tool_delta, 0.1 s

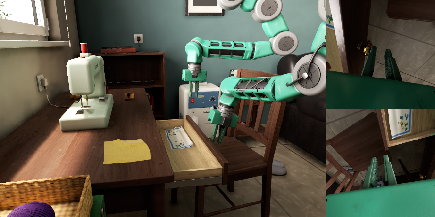R 147 272 1108, -3 100 0, -99 -3 -14, 16. L 215 419 887, -26 97 -4, 96 26 14, 22. Base. Camera 436, -1 28 96, 100 2 0

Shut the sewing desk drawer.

R500502500 L501450514507500500501
